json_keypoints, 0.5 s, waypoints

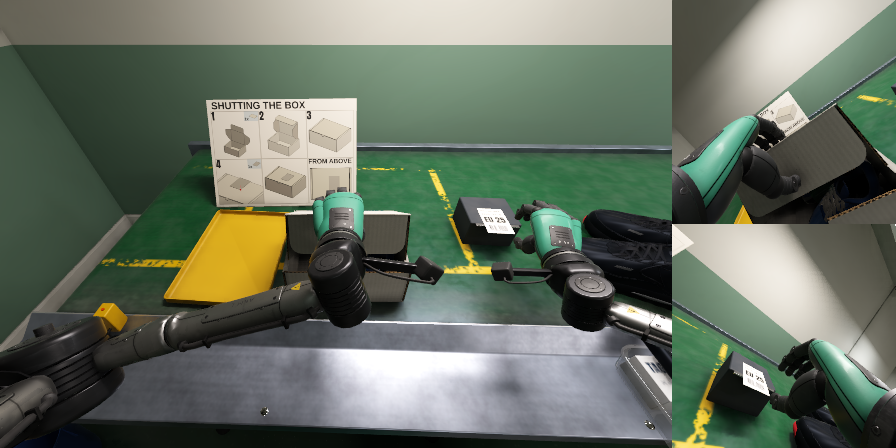R 573 -367 123, 71 -16 -68, 66 -15 73, 35, tips 15 22 124, 21 72 125, 4 72 125, -13 73 122, -28 74 109. L 509 -5 181, 60 1 -80, -80 -2 -60, 50, tips 15 -13 124, 21 -77 125, 4 -78 126, -13 -76 122, -27 -76 109. Base. Head 2 35. Camera 137 3 513, 75 3 -66, 3 -100 0
{"right": {"points": [486.9, -347.5, 205.0, 554.4, -363.0, 103.2, 591.0, -371.6, 143.8], "thumb": [15.1, 21.7, 124.5], "index": [21.3, 71.8, 125.3], "middle": [4.4, 72.1, 125.5], "ring": [-12.6, 72.9, 121.6], "little": [-27.6, 74.5, 109.3]}, "left": {"points": [436.0, -6.6, 276.7, 480.8, -6.0, 160.1, 536.3, -4.3, 202.2], "thumb": [15.3, -12.9, 124.4], "index": [20.9, -77.2, 125.4], "middle": [3.8, -77.9, 125.5], "ring": [-12.7, -76.0, 121.8], "little": [-27.0, -76.2, 109.4]}, "base": [0.0, 0.0, 0.000], "head": [0.035, 0.611]}

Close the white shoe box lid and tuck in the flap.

{"right": {"points": [487.6, -347.3, 204.6, 555.0, -362.8, 102.7, 591.7, -371.4, 143.3], "thumb": [15.2, 21.4, 124.5], "index": [21.3, 71.9, 125.2], "middle": [4.4, 72.2, 125.4], "ring": [-12.6, 73.3, 121.5], "little": [-27.4, 74.3, 109.3]}, "left": {"points": [405.8, -8.0, 220.5, 476.6, -6.5, 120.7, 510.1, -5.5, 156.5], "thumb": [15.4, -20.9, 123.5], "index": [20.9, -71.9, 124.3], "middle": [3.8, -73.9, 124.5], "ring": [-12.8, -73.3, 120.8], "little": [-28.0, -73.6, 109.4]}}
